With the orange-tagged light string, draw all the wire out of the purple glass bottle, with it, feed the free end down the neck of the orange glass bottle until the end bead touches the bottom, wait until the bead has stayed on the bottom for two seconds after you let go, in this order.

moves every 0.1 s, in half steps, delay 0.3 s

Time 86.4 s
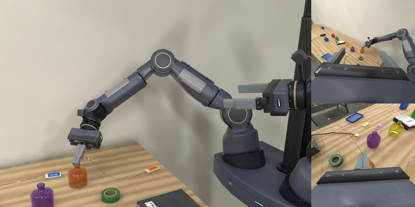C519 R434644509480554418402497522000e509571578 L547564447414516548548496588110e665540456

hold
hold
R502498499500500500540
hold
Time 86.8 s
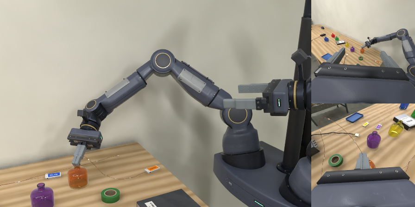C519 R434644509480554418402497522000e509571578 L547564447414516547548496588110e665540456

hold
hold
hold
hold
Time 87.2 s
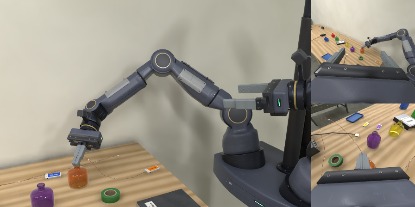C519 R434644509480554418402497522002e509571578 L547564447414516547548496588110e665540456

hold
hold
hold
hold
